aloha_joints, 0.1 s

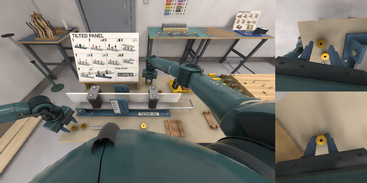R joints 72 17 -86 30 -97 74 -140, 625 -254 15, 1 0 -100, -45 -89 -1, 29. L joints 92 61 -121 114 -103 63 -65, 382 285 44, 1 0 -100, 86 -52 0, 44. Torso joints 423. Base. Head -15 49. Camera 105 -20 548, 64 -17 -75, -26 -97 0
[1.599, 1.064, -2.111, 1.989, -1.792, 1.098, -1.138, 0.40, 1.258, 0.298, -1.503, 0.521, -1.699, 1.291, -2.440, 0.26, 0.423, 0.000, 0.000, 0.000, -0.260, 0.851]

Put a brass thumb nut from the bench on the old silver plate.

[1.571, 1.050, -2.125, 1.969, -1.815, 1.064, -1.278, 0.40, 1.258, 0.298, -1.503, 0.521, -1.699, 1.291, -2.440, 0.22, 0.423, 0.000, 0.000, 0.000, -0.260, 0.850]
